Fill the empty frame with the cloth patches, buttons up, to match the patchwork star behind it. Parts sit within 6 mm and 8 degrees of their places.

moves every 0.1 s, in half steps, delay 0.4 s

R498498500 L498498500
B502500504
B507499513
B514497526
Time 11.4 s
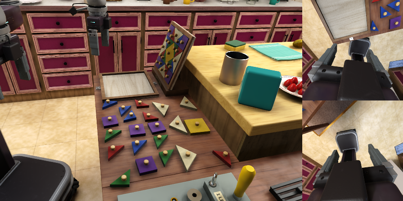C534 R412581375500600500482500402094e390459375 L454584456499600500483500401094e418467460

B520496539
B526496551
B531496560
B535495567
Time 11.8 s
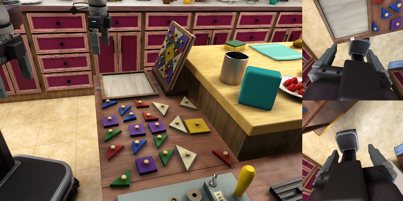C534 R415581376500600500485500401094e392459375 L455583459500600500486500401094e419467461

B537495572
B538495574
B538495573
B536495570
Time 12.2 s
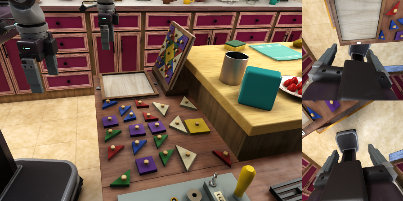C534 R434581385500600500501500400094e409459380 L460584473499600500502500400094e423467469

B533495565
B529496558
R496498499 B525496548
B519497537
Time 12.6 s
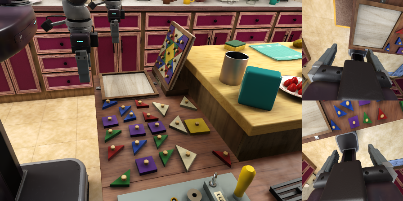C534 R457581403500600500524500403094e433459392 L462584494499600500524500403094e427467482

B513498525
B506499511
hold
hold
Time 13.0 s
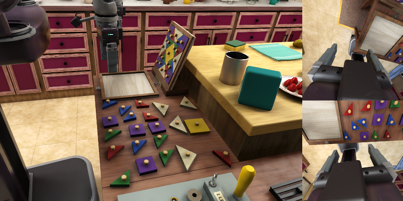C534 R470581419500600500539500408094e450458405 L461584510499600500540500408094e428467493

R512514489500500500460 L490498542 B500500500
R528532479500500500460 L483500589
R542546471500500500460 L483502597
R551554463 L483500580501500498500
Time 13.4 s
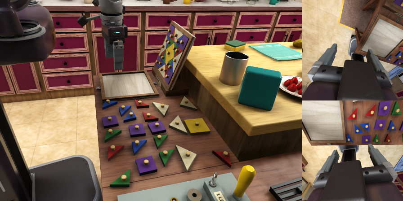C534 R472581422500600500542500409094e454458409 L460584513499600500543500410094e428467495

R555558455 L488498544
R556556451500500498460 L493496512
R556556451500500498465
R558556453
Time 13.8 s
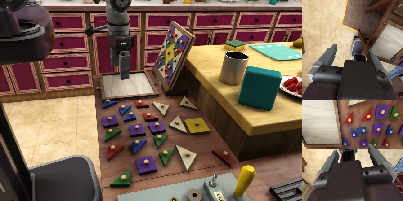C534 R479589418499600500542501409094e462464409 L457584530500600499543499410094e426469504

R558554453
R558550453
R558546453 L498498500
R557540455
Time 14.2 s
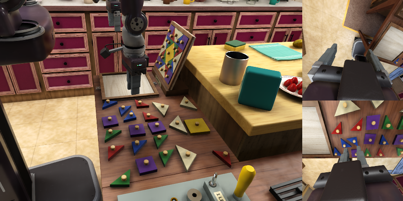C534 R494603407499600500542501409026e479479402 L456584533501600500543500410094e424470507

R545528464
R533516473
R517506485
R505502497
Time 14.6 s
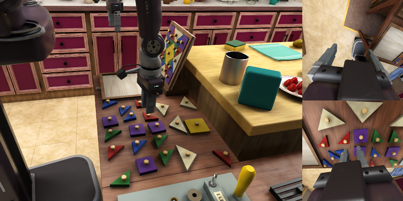C534 R505613398499600500542501409026e486488395 L456584533501600500543500410094e424470507

R498500500
hold
hold
hold
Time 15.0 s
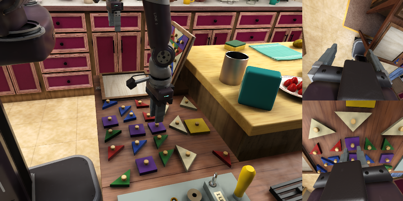C534 R512616393499600500542500409026e489494391 L456584533501600500543500410094e424470507

hold
L498498499
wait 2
R500518500
R504538501
R504536501
R500524500
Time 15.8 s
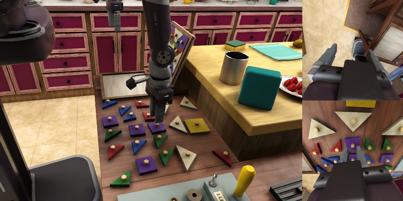C534 R512616393500600500542500409026e489494391 L456584533501600500543500410094e424470507

R498510499
hold
R498498500
hold
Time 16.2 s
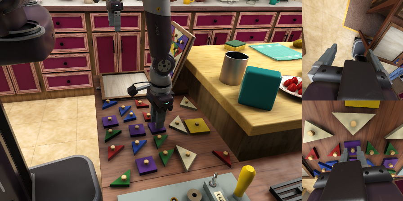C534 R513623394499600500542500409026e491500391 L456584533501600500543500410094e424470507

R500498500500500500474 L498498500
hold
hold
hold
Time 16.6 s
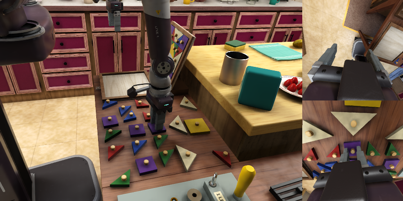C534 R512624394500600500542500409026e491501391 L456584533501600500543500410094e424470507

R498494499
R498474499
R499456502
R497456519
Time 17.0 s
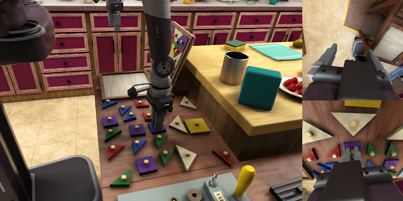C534 R513624394500600500542500409012e491501391 L456584533501600500543500410094e424470507

R491466539500502500500
R489474563
R487478580500502500500
R485484588502504500500
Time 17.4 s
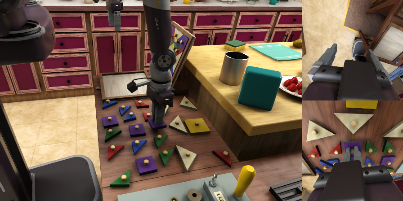C534 R513618394500600500542500409012e490497391 L456583533500600500543500410094e424470507

R481494591502504500500 L498498499
R482498593502504500500
R484500593502504500500
R484500593502504501500
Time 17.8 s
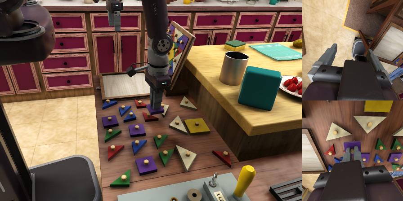C534 R510613409500600499541499409012e487491401 L456584533500600500543500410094e424470507

R484502593502504501500
R485506588502504500500
R485508582502504500500
R487506565
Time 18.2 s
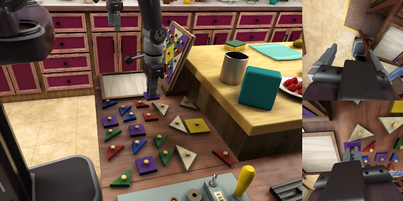C534 R506613429500600499538499407012e482492415 L456583533501600500543500410094e424470507

R493504545502502500500
R497502521
hold
R500500498
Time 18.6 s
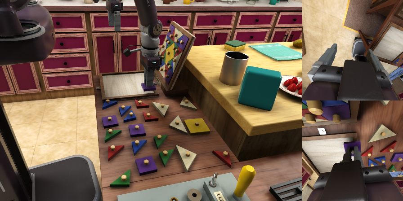C534 R503614450500600499535499406012e476497429 L456584534501600500543500410094e424469507

R500500498
hold
hold
R498512500500496500500
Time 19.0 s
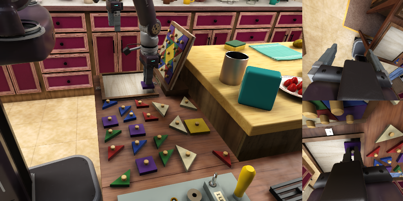C534 R503615453500600500534500406012e476498431 L456584533501600500543500410094e424469507

R498524500500492500500
R498526499500494500500
R498522499
R501518496
R505512495
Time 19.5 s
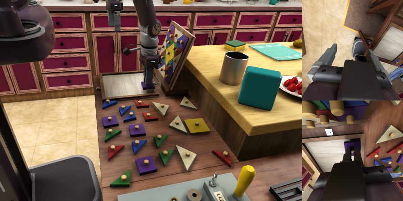C534 R503616453500600500536500407012e476499431 L456583533501600500543500410094e424469507

R503506495
hold
hold
R501506496500500500510
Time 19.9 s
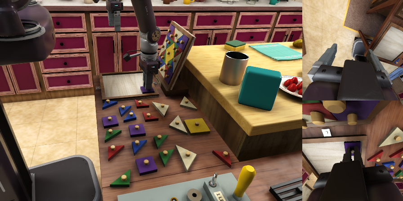C534 R503621453500600500538500408012e477504432 L456584534501600500543500410094e424469507

R501506496500500500506
hold
hold
R496492499
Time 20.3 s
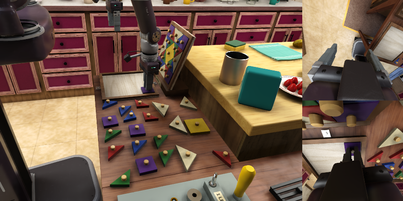C534 R503622453500600500538500408012e477504431 L455584534501600500543500410094e424470507

R498472499
R499456496
R500462475
R500478451
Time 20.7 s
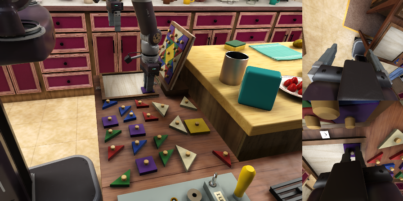C534 R504623453500600500538500407018e478505431 L456584533500600500543500410094e424470507

R500490424
R499496405500502500508
R499498397
R499498395
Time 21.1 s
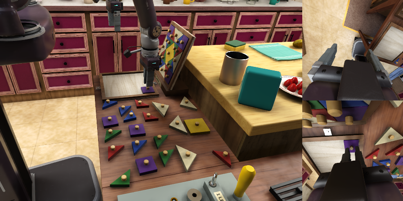C534 R503616451500600500538500408018e477498429 L456584534501600500543500410094e424469507

R499498395
R501498397498502500500
R499498395
R499498395
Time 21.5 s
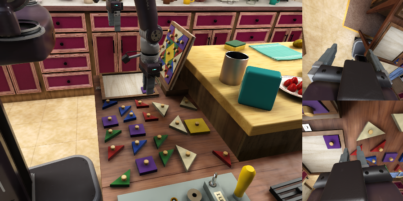C534 R504615432500600501537501407026e481494418 L456584533501600500543500410094e424470507

R499500397
R501500397500502500500
R501498395
R501498395498502499500
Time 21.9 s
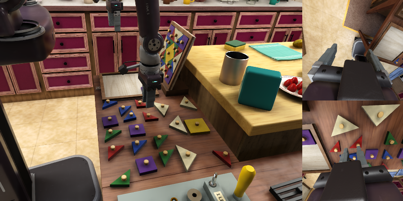C534 R504615409500600501537501407026e485491403 L456584533501600500543500410094e424470507

R499500395
R499504397
R500508401
R500510407498502500500
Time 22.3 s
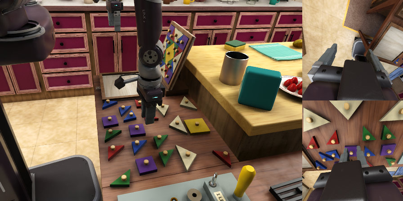C534 R504615386500600501536501407026e487491385 L456583533501600500543500410094e424470507

R502510425
R500508449
R500502473
R500500492
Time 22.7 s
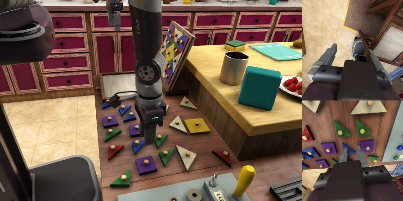C534 R504616364500600501535501406026e485492368 L456583533501600500543500410094e424470507

hold
hold
hold
R498516500
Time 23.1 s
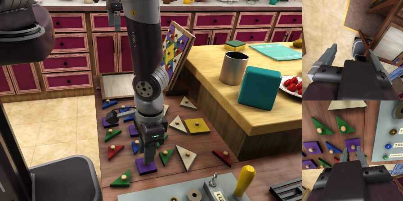C534 R505618352500600500534500406026e484495359 L456583533501600500543500410094e424470507

R496532501
R496530501
R498522500
R498510500
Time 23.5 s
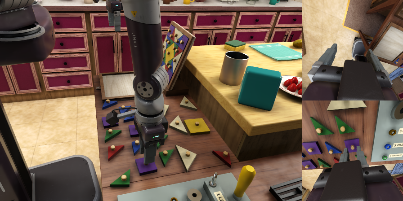C534 R505618352500600500534500406026e484495359 L456583533500600500543500410094e424470507

R498502500
hold
hold
R498498500500500500474
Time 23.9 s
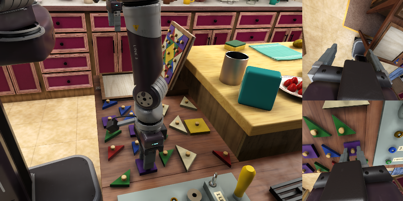C534 R505624352500600500534500406026e486501359 L456583533500600500543500410094e424470507

hold
hold
hold
R498494500
R498472500
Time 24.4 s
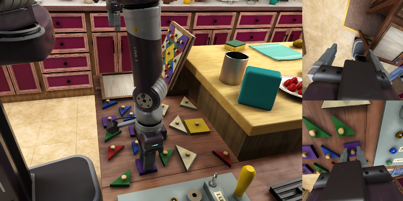C534 R505625352500600500534500406015e486501359 L456583533501600500543500410094e424470507

R499454502
R497454521
R495464545
R493472572
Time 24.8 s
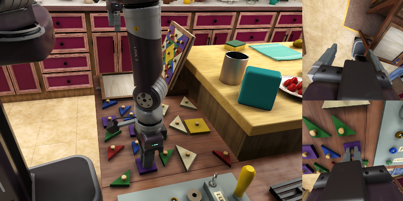C534 R505624352500600500534500406012e486501359 L456583533500600500543500410094e424470507

R490478593502502500500
R491486603
R489494606
R487498606
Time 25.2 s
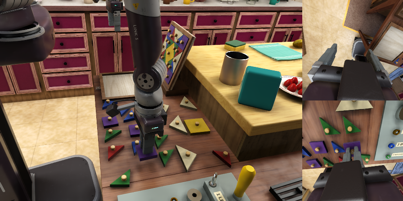C534 R504615359500600499534499406012e484493363 L456583533500600500543500410094e424470507

R489498606
R489498606500502500500
R491500605
R490500608
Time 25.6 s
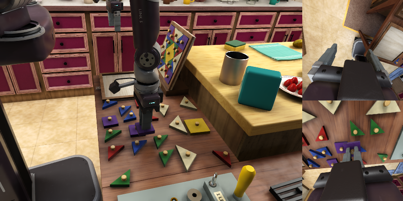C534 R502613381500600500533499406012e485489379 L456583533500600500543500410094e424470507

R490500608
R489498606502502500500
R489498606
R489500606
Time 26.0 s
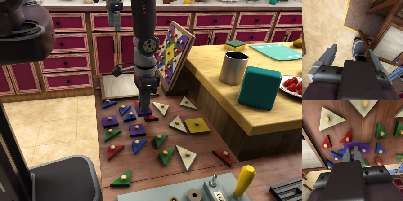C534 R500613404500600499532499405012e484489398 L456583533500600500543500410094e424470507

R492500607
R490500608504502501500
R490500608
R491500605
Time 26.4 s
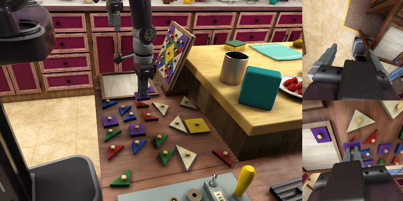C534 R498613428501600499532498405012e479490416 L456583533501600500543500410094e424470507

R491500605502500500500
R491500605502502500500
R491502605
R490506601
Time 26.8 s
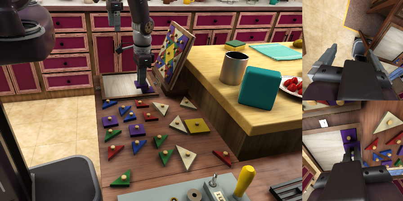C534 R496613452500600500531500405012e473493429 L456584533501600500543500410094e424470507

R493508595
R494506574
R496504550502502500500
R498502525
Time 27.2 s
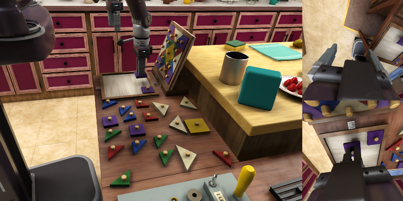C534 R494613475500600499530499405012e467500441 L456584534501600500543500410094e424469507

R500502506
hold
hold
R500498498
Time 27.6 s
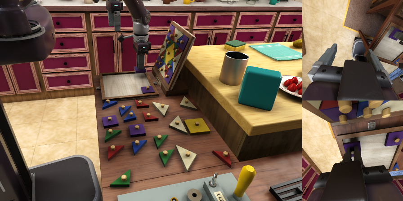C534 R493615489500600500529500404012e464510448 L456584534501600500543500410094e424469507

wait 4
R499498496
hold
hold
hold
R499508496
R499520496
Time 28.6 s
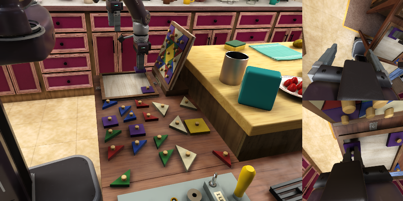C534 R493615490500600500529500404012e464511448 L456584534501600500543500410094e424469507

R499524496
R497522497
R500516502
R503512503
R500506502
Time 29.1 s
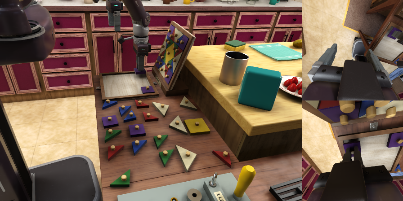C534 R493617489500600500529500404012e464513448 L456584534501600500543500410094e424469507

R500502500
hold
hold
R499498496500500500510
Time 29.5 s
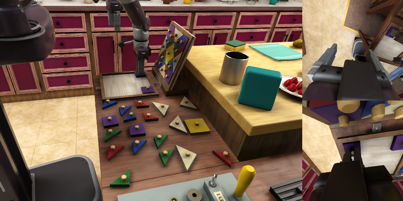C534 R493622490500600500529500404012e464517449 L456584534501600500543500410094e424469507

R499498496500500500506
hold
hold
R500486498
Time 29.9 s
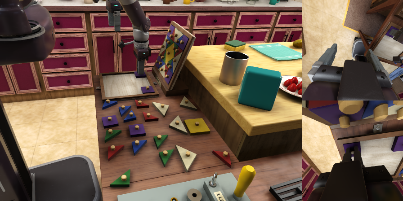C534 R493622490500600500529500404012e464518449 L456584534501600500543500410094e424469507

R500462498
R497456486
R489468464
R484484436
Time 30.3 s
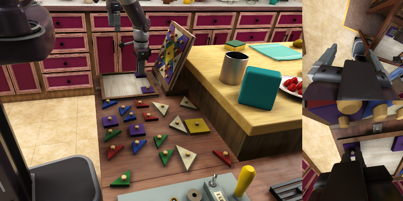C534 R493622490500600500529500404018e464518449 L456584534501600500543500410094e424469507

R478492411500502500500
R474496395500502500508
R473498391e515452468 Le502502500
R473498391
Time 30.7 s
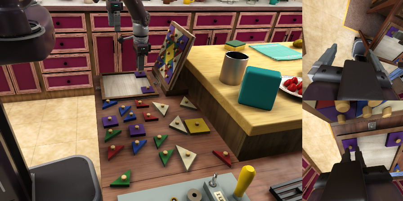C534 R492615487500600500529500404018e464509447 L456584534501600500543500410094e424469507

R473498393
R471500392498502500500
R473500391
R473498393
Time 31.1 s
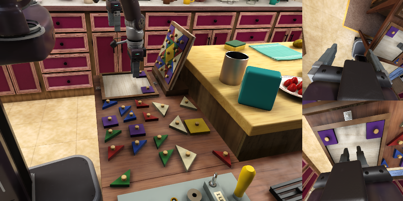C534 R487615466501600501528501404026e466497440 L456583533501600500543500410094e424470507

R473498393
R473500393499502502500
R474500395
R474504397
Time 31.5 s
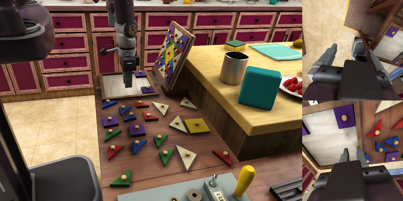C534 R481615439501600501527500404026e470489428 L456584533501600500543500410094e424470507

R475510399
R479512415500502498500
R485510438
R490506461
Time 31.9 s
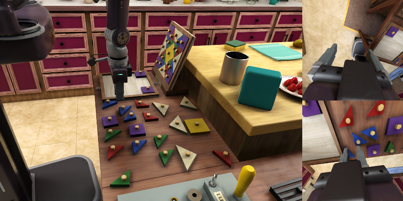C534 R476615419500600501527501404026e474489417 L456584533501600500543500410094e424470507

R496504483
hold
hold
hold
